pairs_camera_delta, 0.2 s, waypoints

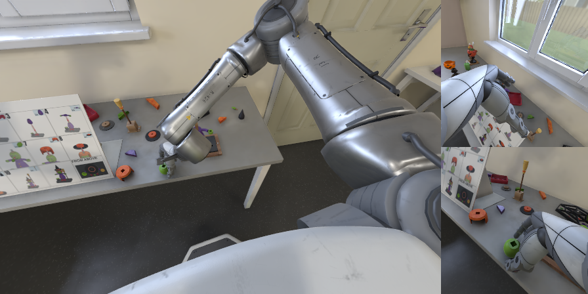R -208 77 601, -34 73 59, -51 -67 54, 38, tips 12 13 134, 16 88 136, 7 47 80, -11 43 72. L -500 -224 265, 27 -10 96, 94 24 -24, 104, tips 9 10 133, 25 -112 135, 6 -113 135, -11 -113 131. Base. Camera 551, 0 -60 -80

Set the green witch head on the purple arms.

R: position x=+0 y=+0 z=+0 rotation rx=+0.1 ry=+0.4 rz=-0.2 grip=-4 thumb thumb_x=+1 thumb_y=+3 thumb_z=+0 index index_x=+0 index_y=-5 index_z=+0 middle middle_x=+0 middle_y=+0 middle_z=+0 ring ring_x=+0 ring_y=+1 ring_z=-2 | L: position x=+0 y=+0 z=+0 rotation rx=+0.8 ry=+0.2 rz=-0.4 | base forward=+0 left=+0 turn_left=+0.0
